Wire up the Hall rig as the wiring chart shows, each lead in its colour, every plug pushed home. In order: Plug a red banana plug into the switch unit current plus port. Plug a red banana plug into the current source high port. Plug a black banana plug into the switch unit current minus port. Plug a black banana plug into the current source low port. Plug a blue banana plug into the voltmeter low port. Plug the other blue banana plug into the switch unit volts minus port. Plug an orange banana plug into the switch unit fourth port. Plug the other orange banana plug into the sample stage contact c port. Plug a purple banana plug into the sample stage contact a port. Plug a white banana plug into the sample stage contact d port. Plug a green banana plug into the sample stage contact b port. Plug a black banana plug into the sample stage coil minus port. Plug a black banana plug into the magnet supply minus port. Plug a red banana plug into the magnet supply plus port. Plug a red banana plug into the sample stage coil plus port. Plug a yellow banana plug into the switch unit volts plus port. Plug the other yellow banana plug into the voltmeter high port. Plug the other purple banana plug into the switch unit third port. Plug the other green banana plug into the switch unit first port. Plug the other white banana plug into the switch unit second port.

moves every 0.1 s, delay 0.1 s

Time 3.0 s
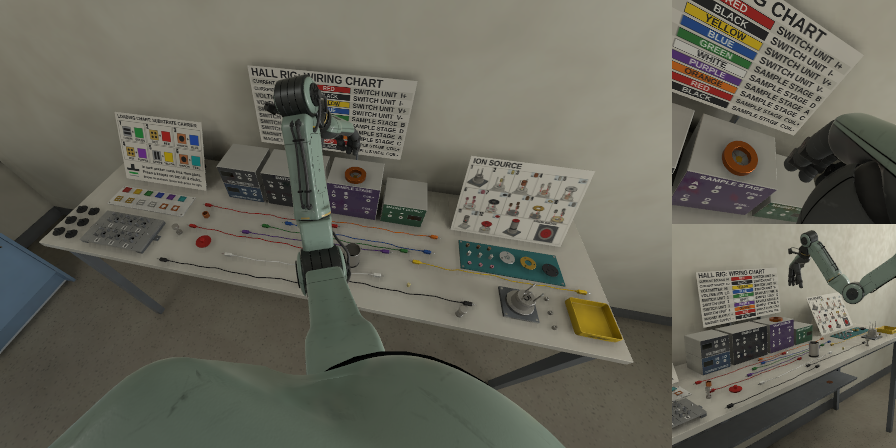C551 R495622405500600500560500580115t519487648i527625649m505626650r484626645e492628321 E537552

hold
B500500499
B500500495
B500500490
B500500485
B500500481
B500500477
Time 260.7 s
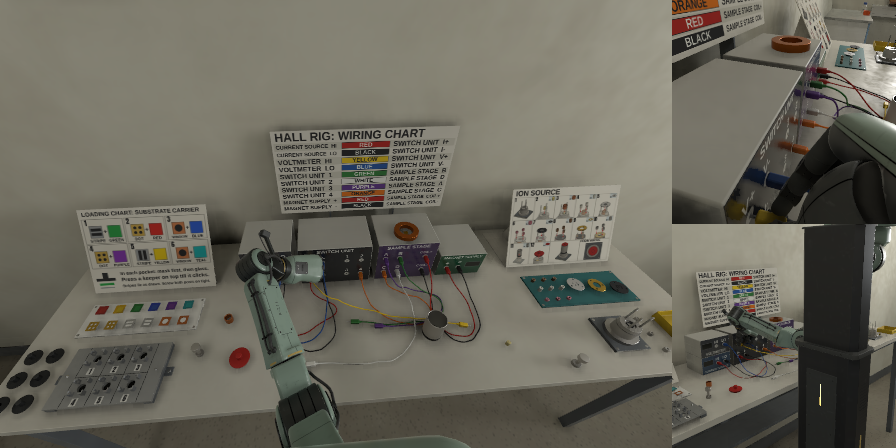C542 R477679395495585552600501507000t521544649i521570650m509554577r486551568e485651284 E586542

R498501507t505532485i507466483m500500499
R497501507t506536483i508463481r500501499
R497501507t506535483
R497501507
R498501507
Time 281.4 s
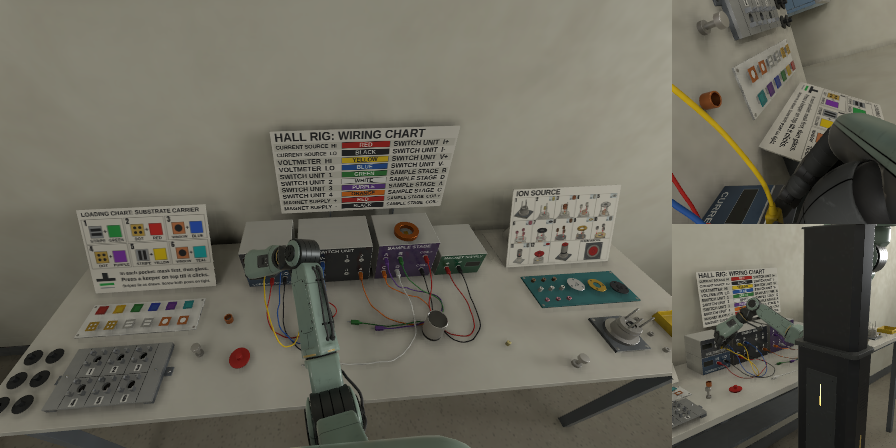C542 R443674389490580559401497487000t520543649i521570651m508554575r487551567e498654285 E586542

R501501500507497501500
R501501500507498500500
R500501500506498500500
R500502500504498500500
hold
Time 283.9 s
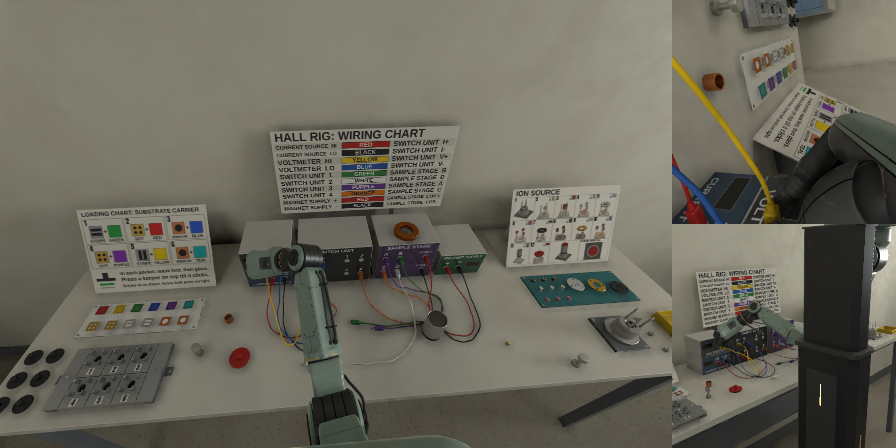C542 R443674393486572568402499482000t521543649i523569652m508554576r487551567e499655284 E586542

hold
hold
R500500500
R500500497
R500501496
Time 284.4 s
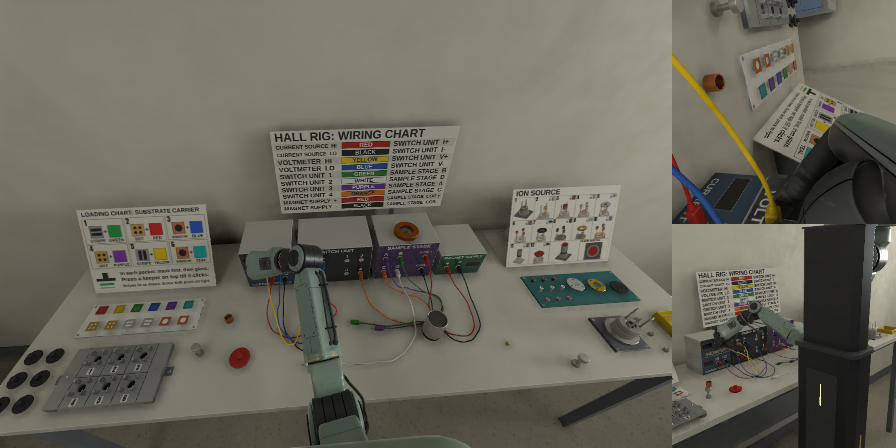C542 R443674392486572568402499482000t520543649i521569651m508554576r487551567e499655283 E586542

R500500495t500513496i502485495
Rt500509498i502490497m500500499
Rt500509497
hold
hold
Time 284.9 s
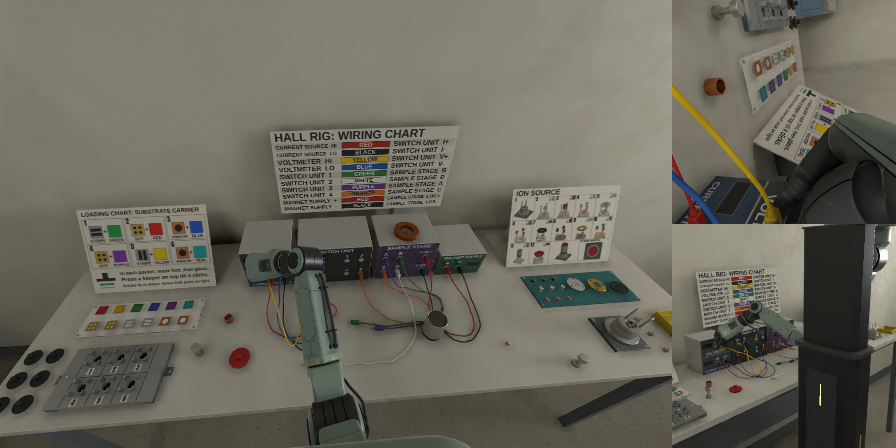C542 R443674391486572568402499482000t519542649i522569651m508554575r487551567e499656282 E586542

hold
hold
hold
R502499500
R504498500
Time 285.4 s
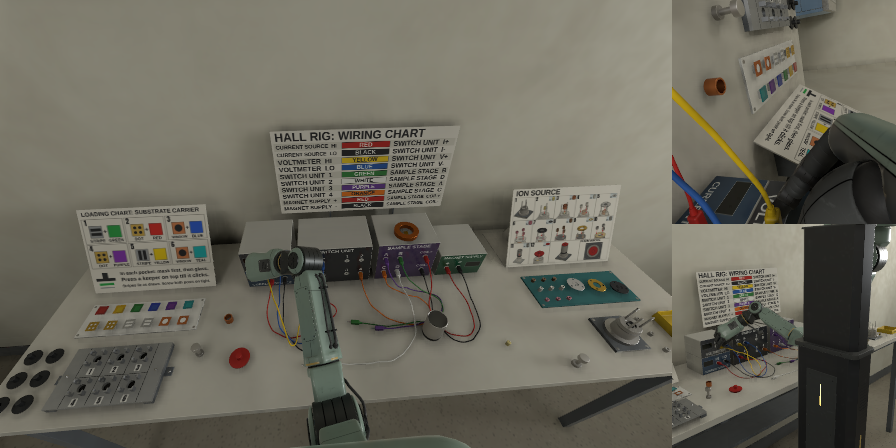C542 R443674391486572568402499482000t519542649i522569651m508554575r487551567e499656282 E586542

R504498500
R503498500
R502498502
R501499504t502510497
R500500505
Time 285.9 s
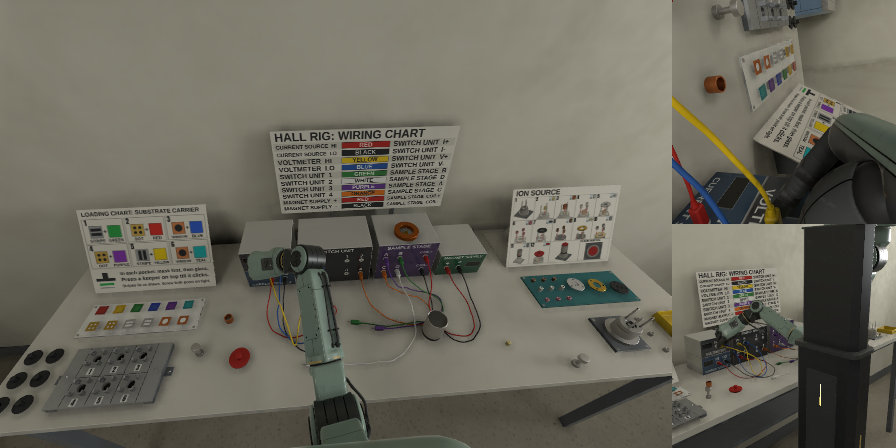C542 R445673392486572568402499482000t519542649i522569651m508554575r487551567e500656282 E586542

R499500505
hold
Rm500500501
R501500501t501511497i501489496
Rt501510497i501490496
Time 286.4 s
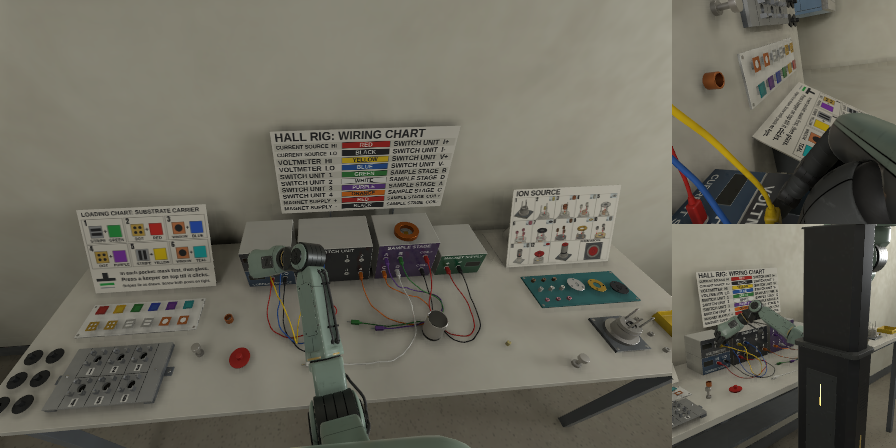C542 R444673393486572568402499482000t520542649i522569651m508554576r487551567e500655284 E586542

Rt501511497i501489496
Rt502513496i502487496
Rt502515496i502485496
Rt502516495i503483495
R499501500501502500500t503524491i505474490m500500501r500500501
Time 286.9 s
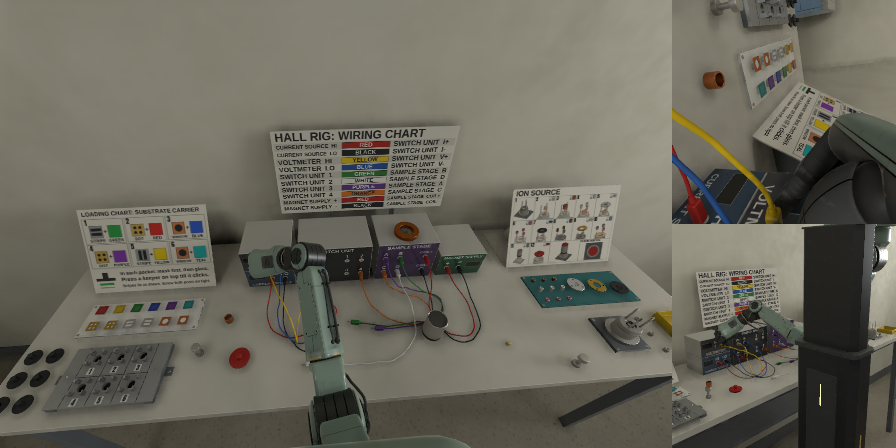C542 R445673393486572568402499482000t519543649i521569651m508554576r487551567e500655284 E586542

R498502499504507501500t505536483i507463481
R497503498507510501500t505538482i508461479
R497503498508511501500t505533486i507466484m500500499r500500499
R497502499506509501500t504526490i504474489m500501497r500501498
R499501502503504501500t504520493i504479492
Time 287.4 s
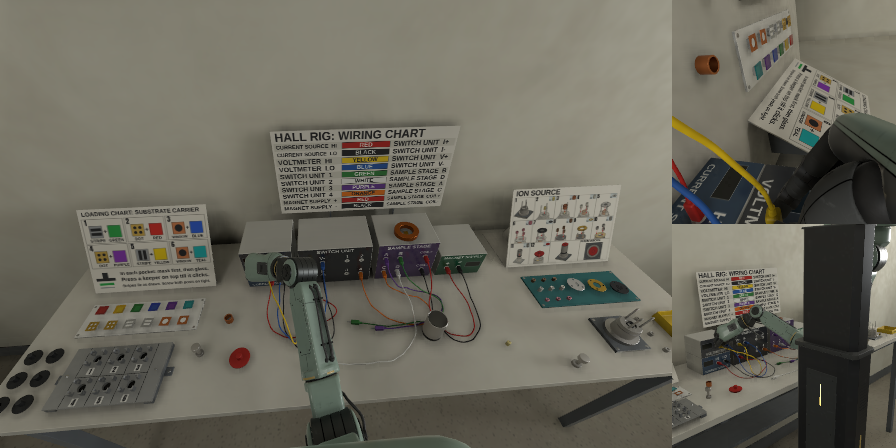C542 R444674393496566575400498496000t519543648i522568651m508554576r487551568e499659277 E586542

R500501504t504519494i502481493m500500499
R500501505t504521493i500478491
R500501506t504524491i501474489m500499501r500500501
R500501507t505528489i503471487
R501501506t505531487i501467484
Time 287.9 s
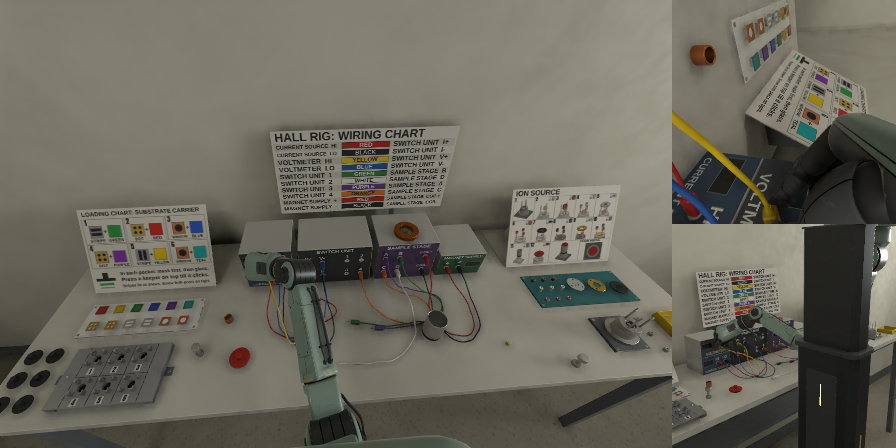C542 R443674395497564577400498498000t520544648i527568652m508554575r487552567e499659276 E586542

R501502507t506534484i503464481
R502501508t507538482i508461480
R502500508
R502500508
R502500507
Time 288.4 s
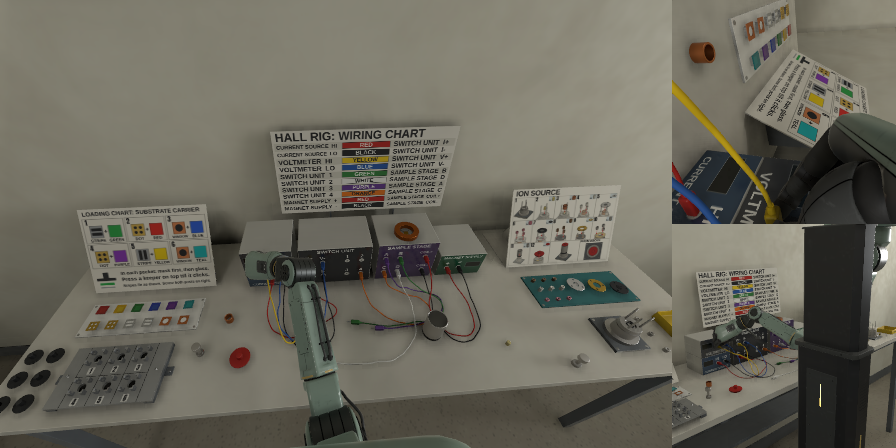C542 R443674396496565576400497497000t519544648i521568651m508554575r487552567e499658278 E586542

hold
hold
R501500503t504522492i504477491
R500501500500500500500t500502499i500498499
R500501500t500499500i500501500
R500500500499500500500
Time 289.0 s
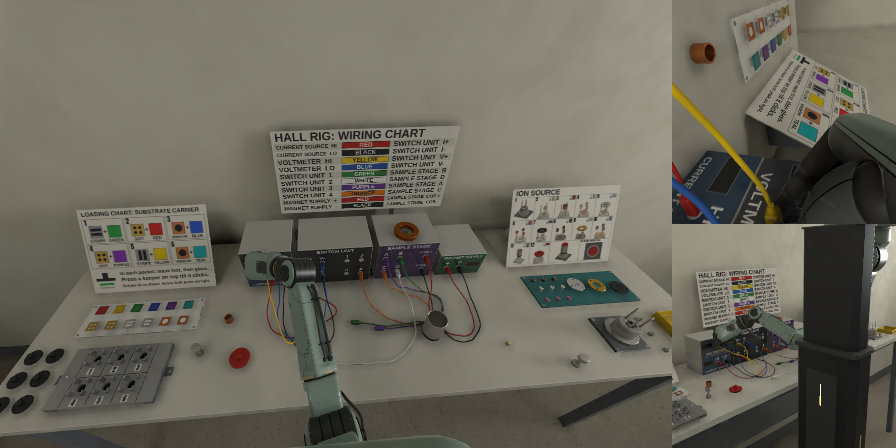C542 R443674395496565576400497497000t519542648i521570651m508554575r487552567e498658277 E586542

R500499500497499500500t501500500
R500499499495498499500t501499500i500500499
R500499499492498498500t501496499i500503499
R500499498490498498500t501492500i499508499m500499506r500498505
R500497497491498498500i499507499m500499505r500499506
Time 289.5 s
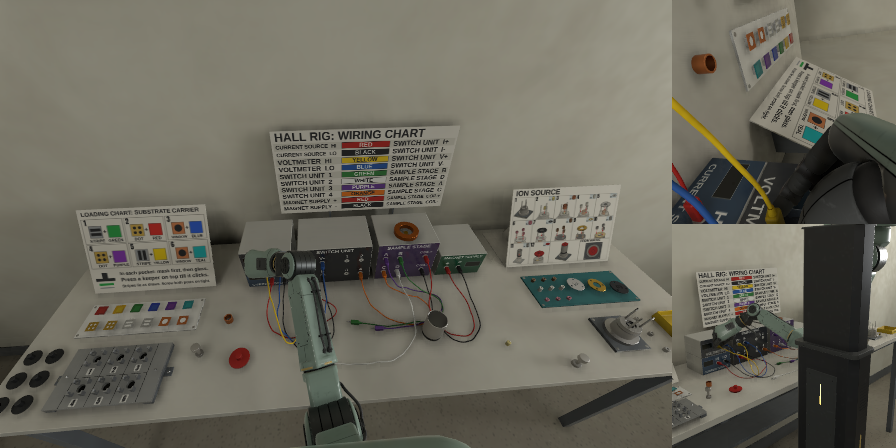C542 R443674395495573568400499494007t520537648i521574650m508553577r487552569e497655282 E586542

R500497496494498499500t500498501i499503500m500499508r500499506
R500498497497499500500i500499500r500499506
Rt500502500m500500503r500498505
Rm500500503r500498504
R500500500
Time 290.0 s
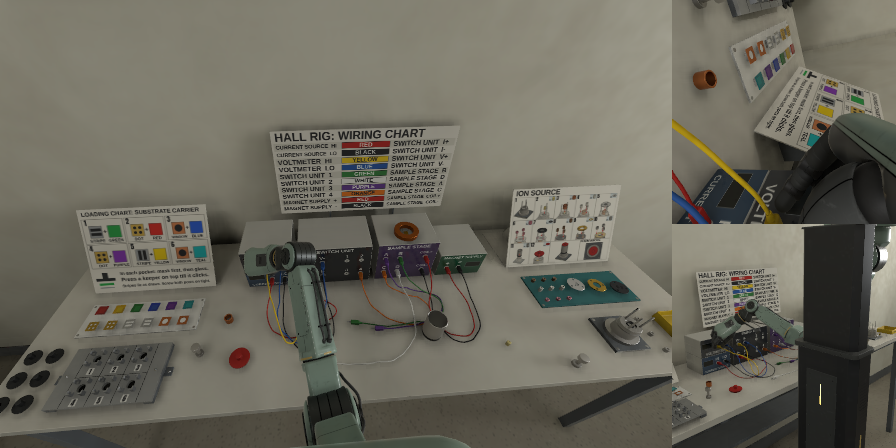C542 R443674393495577564400499492010t520535649i521577650m508552584r487549578e497654284 E586542

Rt500503500i500499500m500500505r500500502
R501500500500500502500t499505500i500495500r500500501
R502500501500500504500t499505500
Rt500505500i501495500
R500500500t500505500i500495500
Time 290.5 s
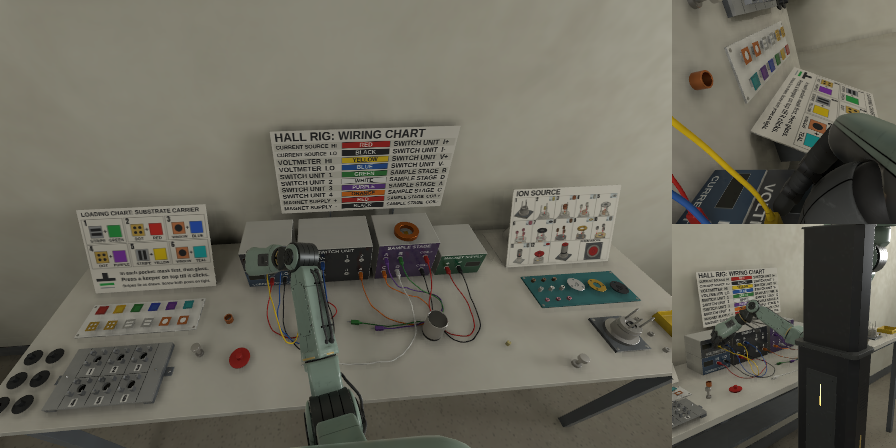C542 R443674394492577564400496493003t519540649i521572650m508552590r487549580e498654284 E586542

Rt500505500i500497500
Rt501513495i502487495m500500498r500500498
R500500502500501500500t503527488i505474488m500499496r500500496
R500500505500502500500t505538481i507464481
R500500505t505537482i507466482m500500496r500500496
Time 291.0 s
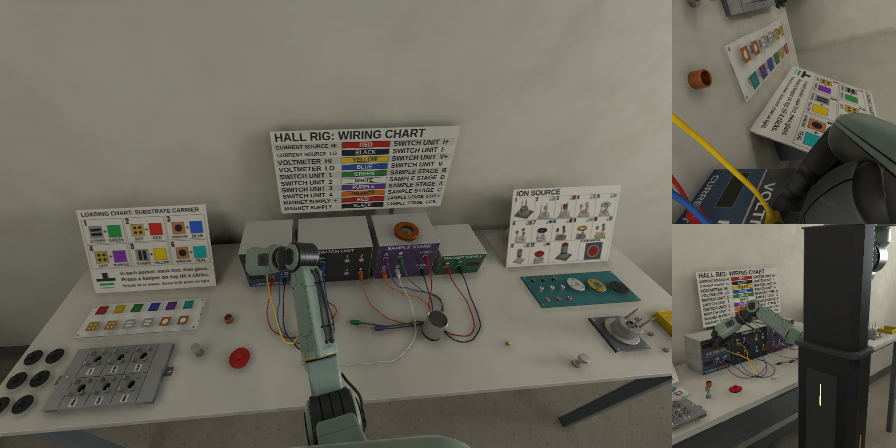C542 R443674394493577564400496493000t519544648i522569650m508552587r487549577e498654284 E586542

R501500506t505536483m500500496r500500497
R501500507i506466482m500500496r500500497
R500500508m500500496r500501497
hold
Rm500500496r500501497
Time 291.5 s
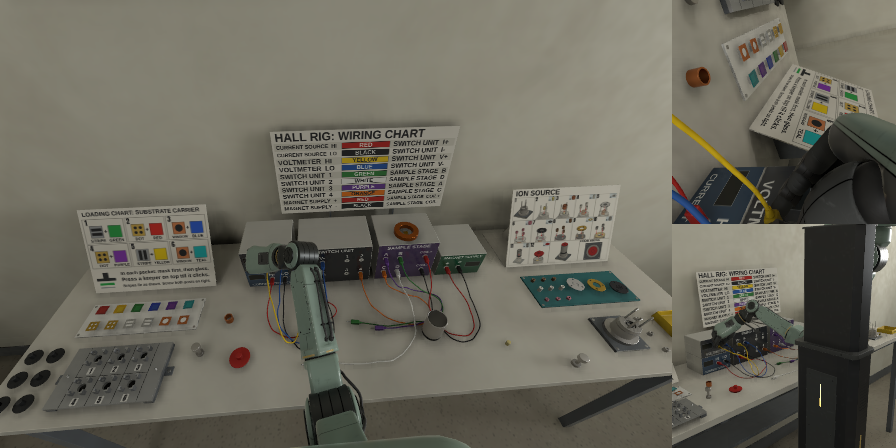C542 R443674395493577564400496494000t521544648i523569649m508552581r487549572e498654286 E586542

hold
Rm500501497r500501497
Rt503528488i504473488m500501499r500501499
R500500503500500500500t501510497i501490497m500500501r500500501
R500500500t500499500i500501500
hold
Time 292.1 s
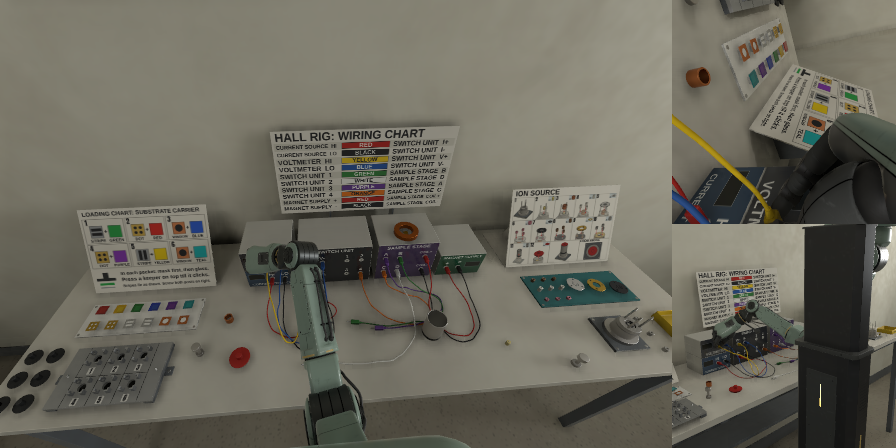C542 R443674395493577563400496494000t520543648i522570650m508552578r487550569e498654285 E586542

R500499500
R501490494t501500500i500500499
R504480488499501500500t500498500i500502500
R511479481497504500500t500494500i499505500m500500502r500499503
R519484477494507500500t499494500m500500506r500499506
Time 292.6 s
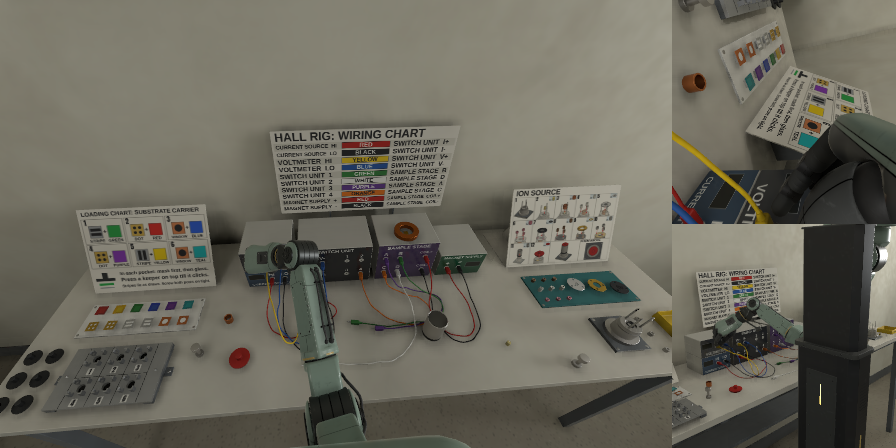C542 R445668391494577563400496495002t521541648i522572650m508552578r487550570e499655282 E586542

R527492480492510499500m500500504r500499507
R533499484490512500500i499501500m500500503r500499506
R535504488488514501500m500500503
R534504491488514501500r500500502
R532504492489514501500m500500503
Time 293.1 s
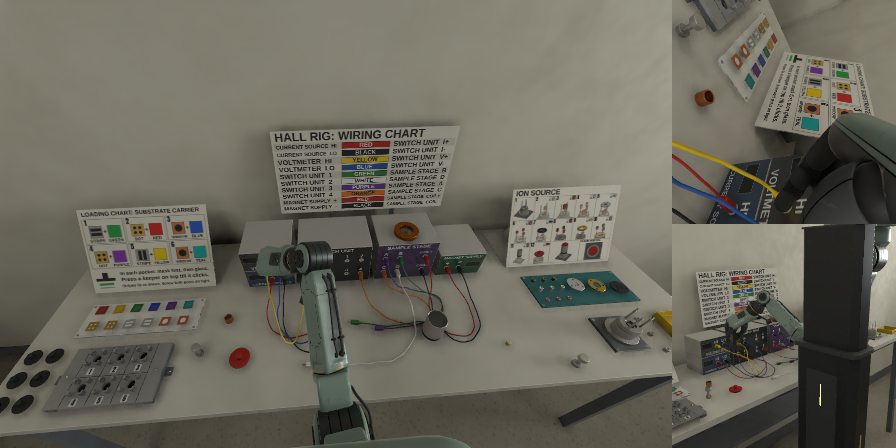C542 R459666381504586551401496514009t520536648i521577650m508552584r487548579e502658279 E586542

R532503492489515501500m499500503
R531503492489515502500
R530502493489514503500m500501502
R530502493489514504500m500501502
R530501494490514504500
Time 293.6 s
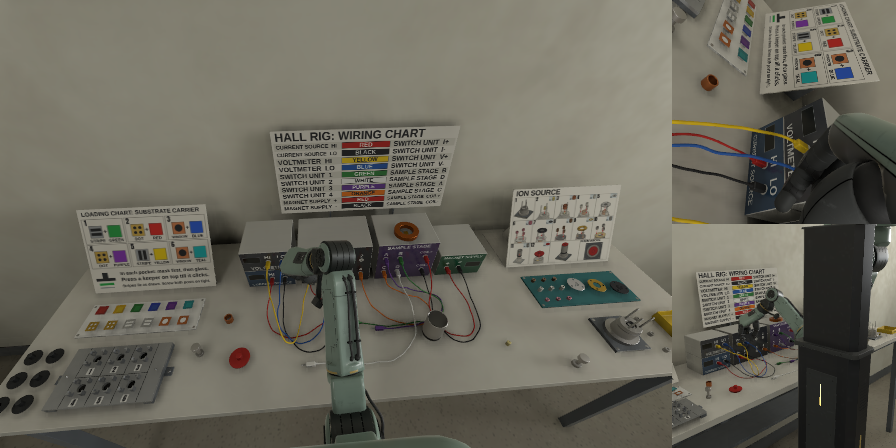C542 R477669376511595530409497541009t520536648i521577650m508552588r487549579e507658278 E586542

R530501493491514505500
R530501493491514505500
R530501493491514506500
R530501493491514506500
R530502493491514507500
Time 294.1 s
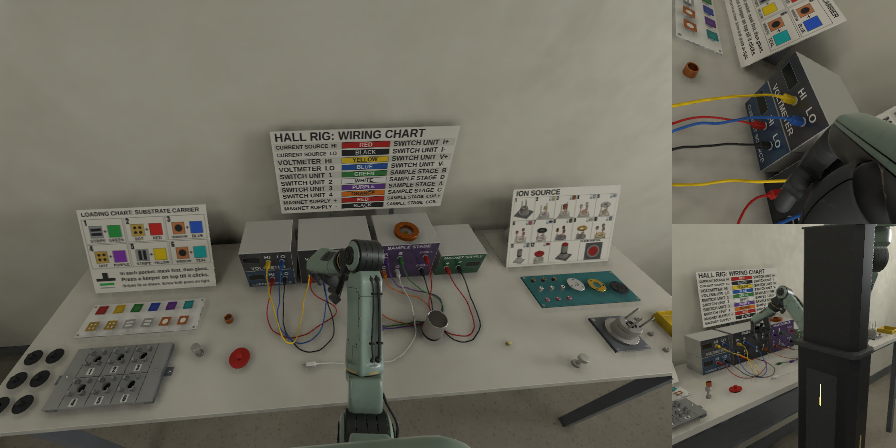C542 R495669371504600508425498566010t520536648i521577650m508553589r487549579e515659278 E586542

R530503493492514507500
R531504492492514507500
R532504492493514508500
R532504492494514509500
R532505492494514509500
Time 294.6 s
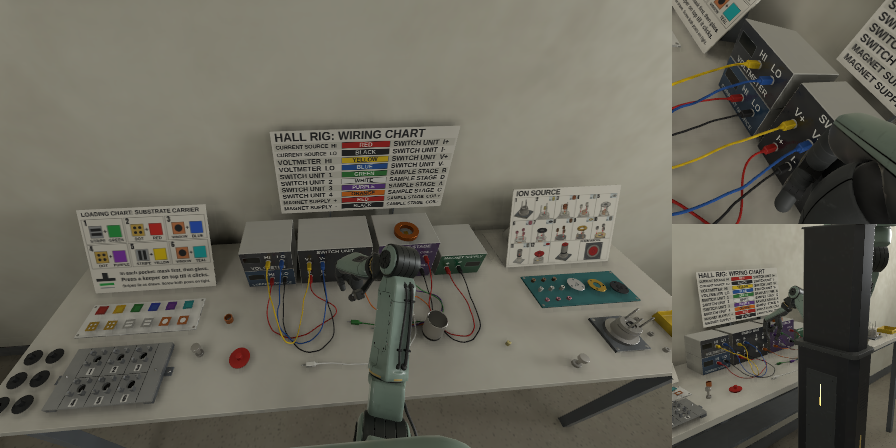C542 R509671367491600495444499583010t520536648i521577650m508553589r487549579e521659275 E586542

R533507491494514509500
R533508491495514509500
R534510490495514509500
R535512490496514509500
R536515490497515510500
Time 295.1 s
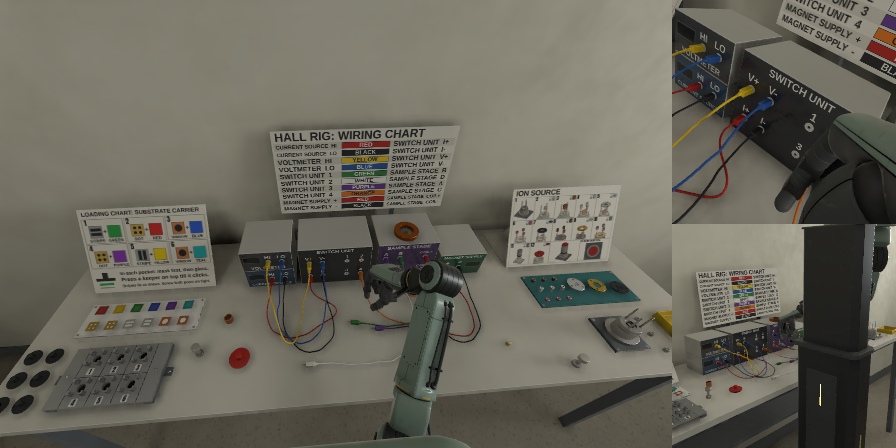C542 R527675362471595490468500595010t520536648i521577650m508553589r487549579e528661270 E586542

R536520489497514510500
R534527489498513509500
R530532490499512508500
R520531493499508505500
R510526497499504502500
